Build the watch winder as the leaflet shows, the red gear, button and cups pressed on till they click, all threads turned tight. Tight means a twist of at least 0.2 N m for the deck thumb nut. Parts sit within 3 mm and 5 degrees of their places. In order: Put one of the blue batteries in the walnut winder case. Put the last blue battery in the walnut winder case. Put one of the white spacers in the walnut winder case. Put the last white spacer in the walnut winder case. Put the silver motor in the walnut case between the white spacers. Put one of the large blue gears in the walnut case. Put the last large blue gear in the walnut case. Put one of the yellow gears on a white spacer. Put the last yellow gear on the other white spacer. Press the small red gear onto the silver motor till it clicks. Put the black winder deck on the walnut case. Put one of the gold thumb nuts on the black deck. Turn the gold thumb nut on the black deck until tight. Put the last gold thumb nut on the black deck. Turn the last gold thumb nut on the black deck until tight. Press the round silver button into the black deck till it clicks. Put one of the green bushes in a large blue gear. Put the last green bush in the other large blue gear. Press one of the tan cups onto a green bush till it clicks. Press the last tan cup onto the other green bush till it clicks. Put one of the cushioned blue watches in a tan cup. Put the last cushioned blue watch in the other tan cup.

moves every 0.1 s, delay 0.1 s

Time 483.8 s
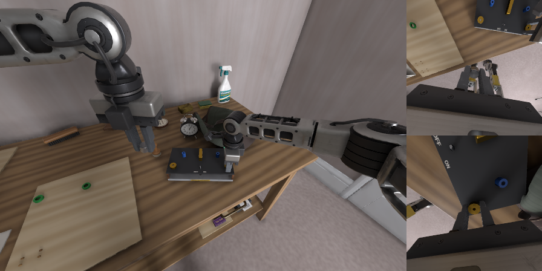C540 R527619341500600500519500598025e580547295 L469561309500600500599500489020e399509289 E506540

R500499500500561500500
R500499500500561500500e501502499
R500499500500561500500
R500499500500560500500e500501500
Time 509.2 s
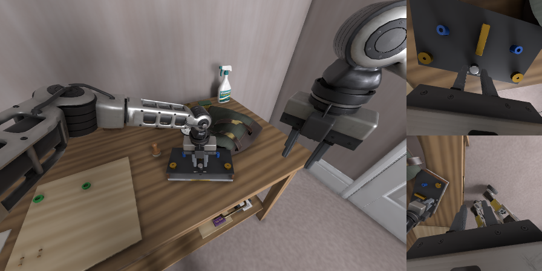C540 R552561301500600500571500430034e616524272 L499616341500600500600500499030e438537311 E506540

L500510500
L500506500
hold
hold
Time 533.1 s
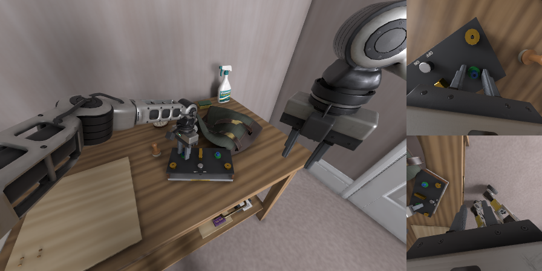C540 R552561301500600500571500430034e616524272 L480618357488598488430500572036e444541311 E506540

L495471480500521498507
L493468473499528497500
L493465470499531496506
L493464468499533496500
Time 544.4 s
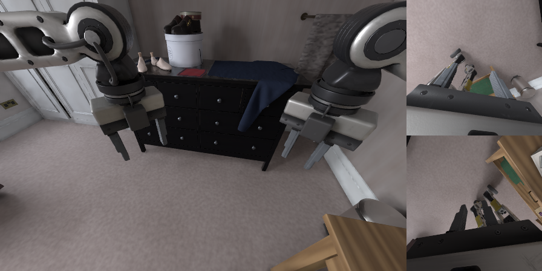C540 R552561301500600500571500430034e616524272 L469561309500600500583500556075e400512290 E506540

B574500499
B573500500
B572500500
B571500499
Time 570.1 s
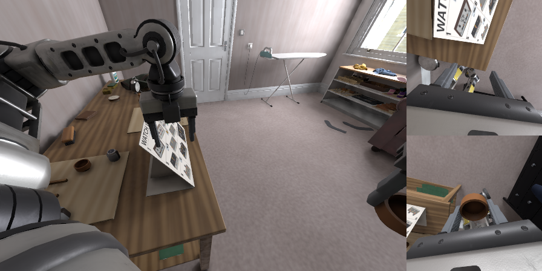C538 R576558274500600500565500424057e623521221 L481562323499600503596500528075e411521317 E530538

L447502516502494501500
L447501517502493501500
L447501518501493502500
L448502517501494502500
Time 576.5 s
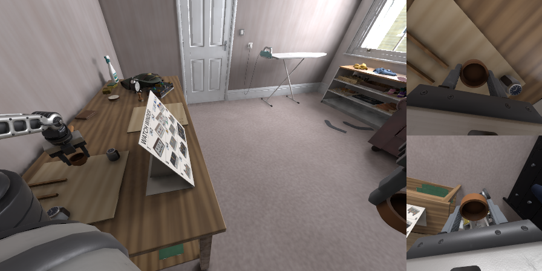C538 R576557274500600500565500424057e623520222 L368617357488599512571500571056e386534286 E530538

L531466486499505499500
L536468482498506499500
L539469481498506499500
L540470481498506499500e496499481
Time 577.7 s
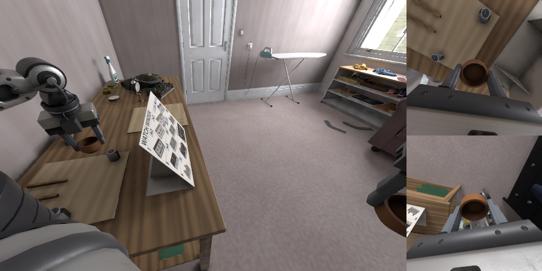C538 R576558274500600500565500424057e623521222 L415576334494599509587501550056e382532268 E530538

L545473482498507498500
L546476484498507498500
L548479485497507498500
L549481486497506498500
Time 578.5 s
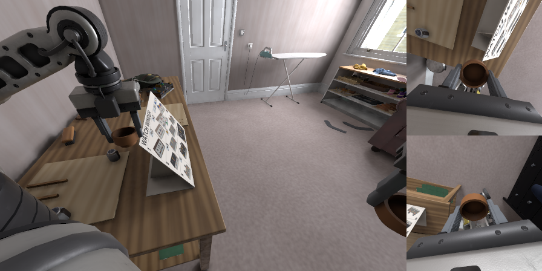C538 R576558274500600500565500424057e623521222 L456558321498600505594501533056e392531297 E530538

L553496492498505499500e544494546
L553498493498505499500e547493541
L554500493498505499500e547487534
L554500494499505499500e547480527
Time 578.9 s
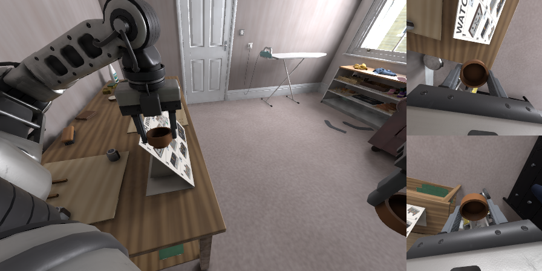C538 R576558274500600500565500424057e623521222 L479556318499600502597501526056e410529317 E530538

L552500494499505499500e546482522
L548500494499505499500e543483516
L537501496499504499500e532487510
L524500498e521492505
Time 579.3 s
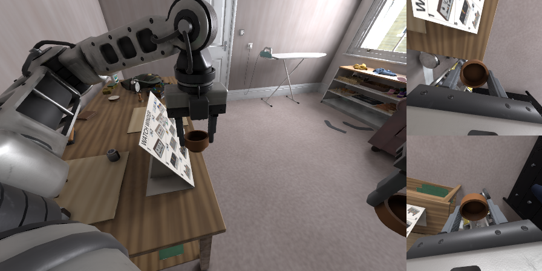C538 R576558274500600500565500424057e623521222 L500556315499600500598501519056e431521327 E530538

L511500499500501499500
hold
hold
hold
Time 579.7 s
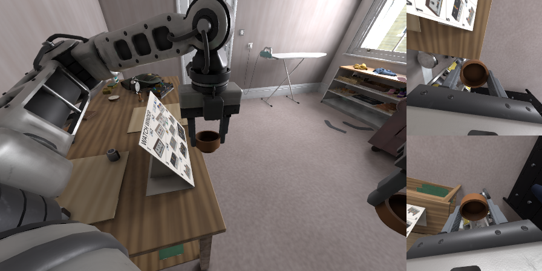C538 R576557274500600500565500424057e623521222 L505556315500600500598500517056e436519329 E530538

B500500498
B500500492
B500500483
B500500475
L501499500 B500500466
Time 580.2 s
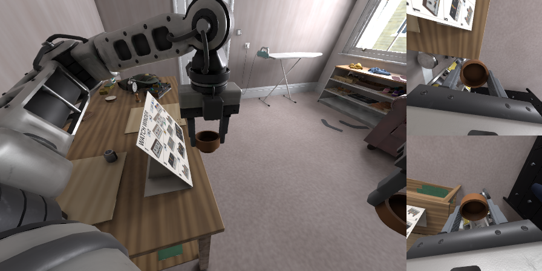C538 R576557274500600500565500424057e623521222 L505556315500600500599500517056e436519329 E530538

B500500458
R501500499 B500500451
B500500444
B500500438
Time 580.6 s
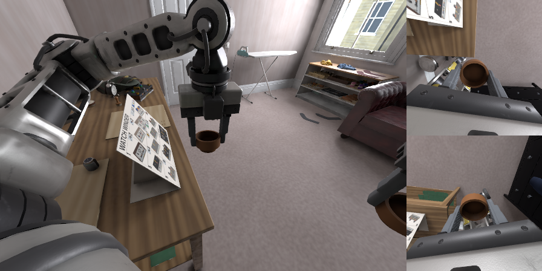C538 R576558273500600500565500424057e623521222 L505556315500600500599500517056e437519329 E530538

L501500500 B500500432
B500500428
B500500424
B500500421
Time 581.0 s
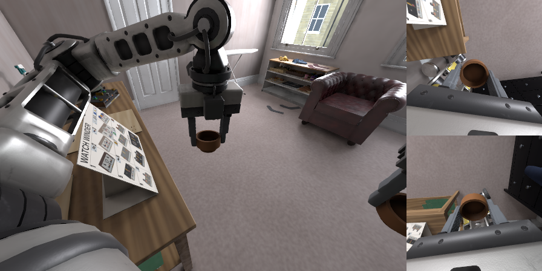C538 R576558273500600500565500424057e623521221 L505556315500600500598500517056e437519329 E530538

B500500418
B500500417
B500500417
B500500418
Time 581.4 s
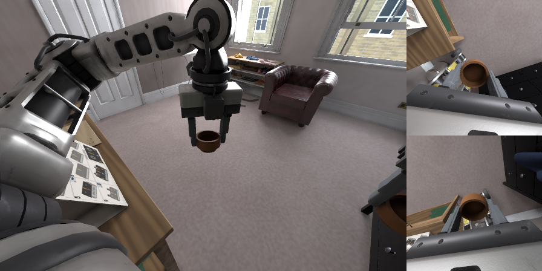C538 R576558273500600500565500424057e623521221 L505556315499600500598500517056e437519329 E530538

B500500419
B500500422
B500500426
B500500430
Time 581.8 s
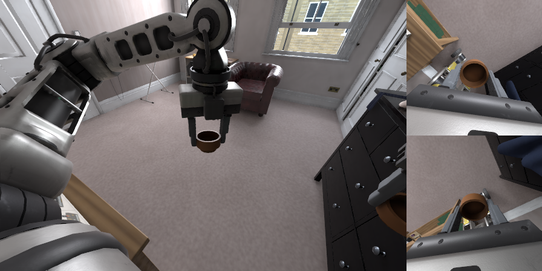C538 R576558273500600500565500424057e623521221 L505556315499600500598501517056e437519329 E530538

B500500435
B500500441
B500500447
B500500454
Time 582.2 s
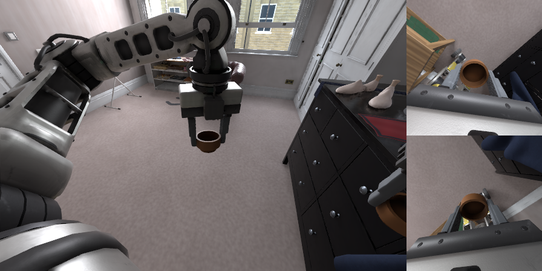C538 R576558273500600500565500424057e623521221 L505556315499600500598501517056e437519329 E530538

L499500500 B500500462
B500500471
B500500479
B500500487
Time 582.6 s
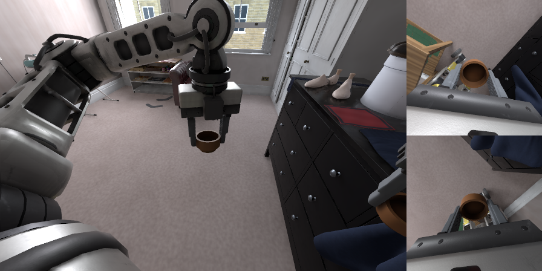C538 R576558273500600500565500424057e623521221 L505556315500600500598500517056e436519329 E530538

R499500501 L499500500 B501500496
B509500507
B521500518
B535501529
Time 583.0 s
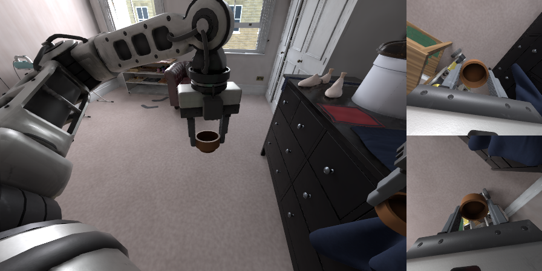C538 R576557274500600501565500424057e623521222 L505556315500600501599500517056e437519330 E530538

B546502538
R500500502 B555502545
B560502550
B563503552
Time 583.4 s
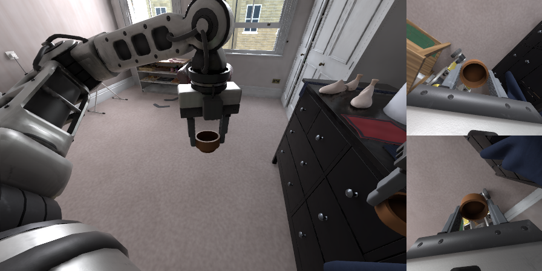C538 R576557274500600500565500424057e623521222 L505556315500600500598500517056e436519329 E530538

L499500500 B563503552
B560503550
B554503545
B545502538
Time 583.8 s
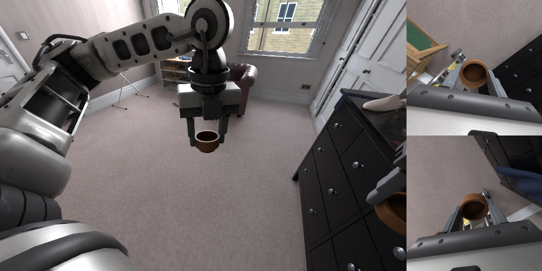C538 R576558274500600500565500424057e623521222 L504556315500600500598500517056e436519329 E530538

B534501529
B521500518
L500499498 B509500508
B503500505
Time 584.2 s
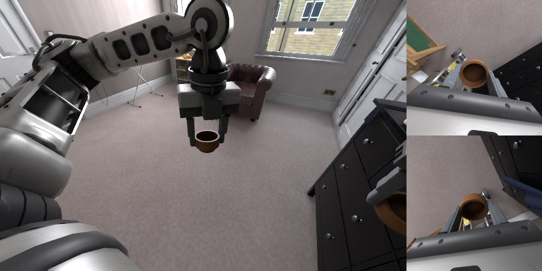C539 R576558274500600500565500424057e622521221 L504556315500600500598500517056e436519328 E530538

R500499498 L500500499 B503500509
B508500516
B513501523
R500501501 L500500501 B517501530
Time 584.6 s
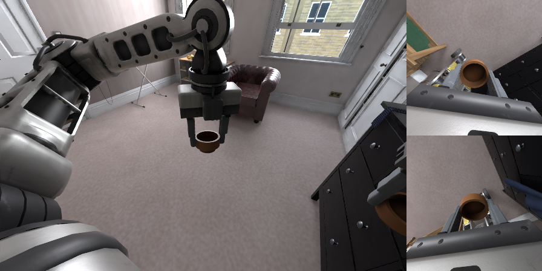C538 R576557274500600501565500424057e623521222 L505556315500600500599500517056e436519329 E530538

B520501537
R499500501 B523500544
B526501549
B529501555
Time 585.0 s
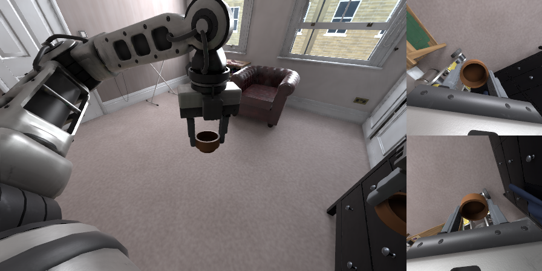C538 R576558274500600500565500424057e623521222 L505556315500600500598500517056e436519329 E530538

B532502560
B534502565
L499500500 B537502569
B539502573
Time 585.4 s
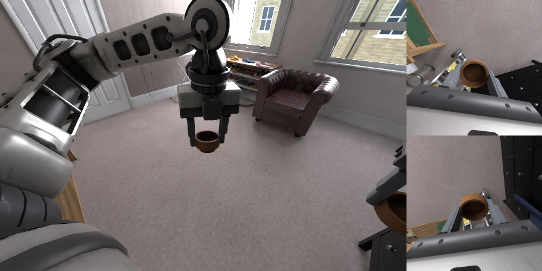C538 R576558274500600500565500424057e623521222 L504556315500600500598500517056e436519329 E530538

B540503576
B541504579
B543504581
B544503583
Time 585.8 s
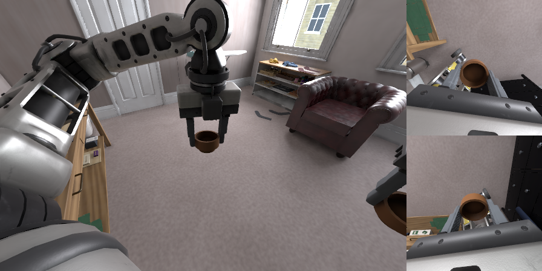C538 R576558274500600500565500424057e623521222 L504556315500600500598500517056e436519329 E530538

B544503585
B544503585
B545504585
B545504585
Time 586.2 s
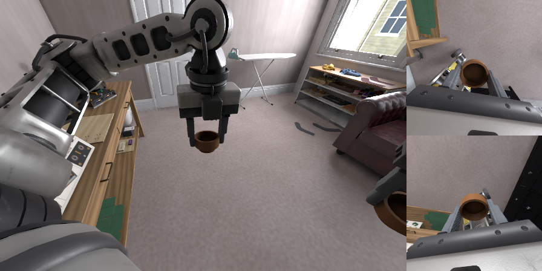C538 R576558274500600500565500424057e623521222 L504556315500600500598500517056e436519329 E530538

B544503584
B543503581
B542503579
B540503577
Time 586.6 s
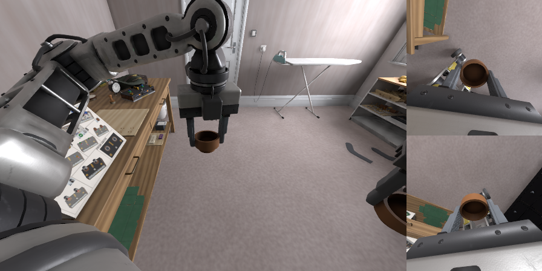C538 R576558274500600500565500424057e623521222 L504556315500600500598500517056e436519329 E530538

B538503574
B536502569
B534502565
B532502560
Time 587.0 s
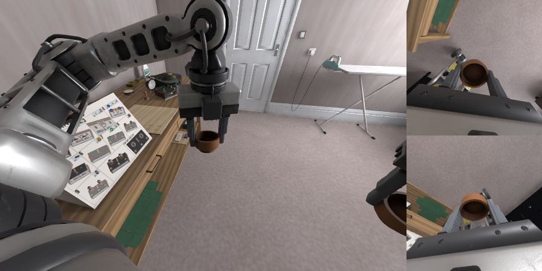C538 R576557274500600500565500424057e623521222 L504556315500600500598500517056e436519329 E530538

L500500500 B529502555
B526501550
B523501544
B520500537
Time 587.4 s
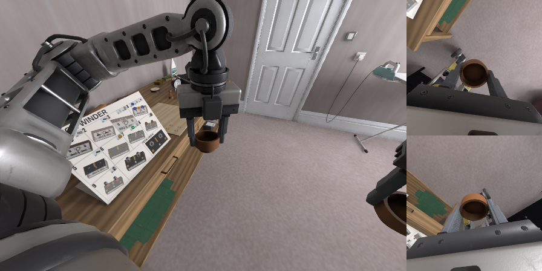C538 R576558274500600500565500424057e623521222 L504556315500600500598500517056e436519329 E530538

B517500531
R500500499 B513500525
B509500518
R500500499 L501499500 B505500510
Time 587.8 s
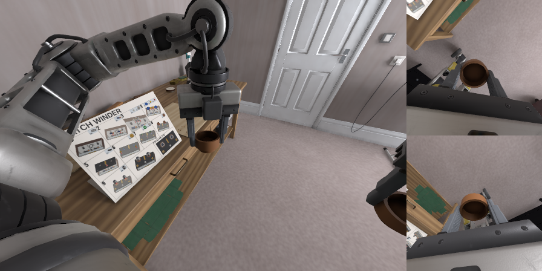C538 R576558274500600500565500424057e623521222 L504556315500600500598500517056e436519329 E530538

L501499499 B503500504
B503500500
L500500500 B507500500
B513500500
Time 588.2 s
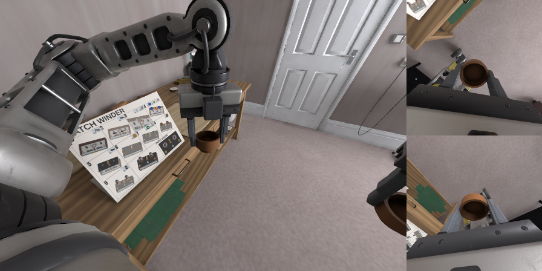C538 R576558274500600500565500424057e623521222 L505556315500600500599500517056e436519329 E530538

B519500500
R501500501 B524500500
B529500501
B534500501
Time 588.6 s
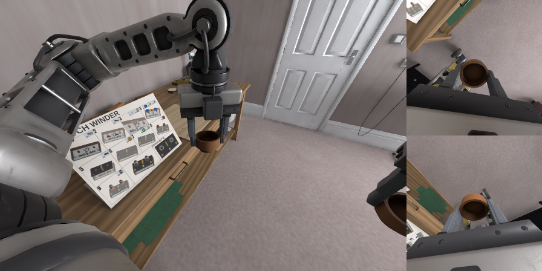C538 R576558274500600500565500424057e623521222 L505556315500600500599500517056e436519329 E530538

B539500500
B543500500
B547500500
R500500500 B551500500
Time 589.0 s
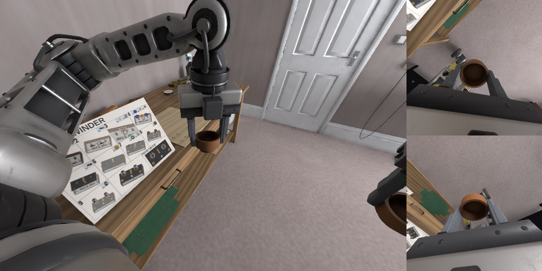C538 R576557274500600500565500424057e623521222 L505556315500600500598500517056e436519329 E530538

B555500501
B558500501
B562500501
B565500500
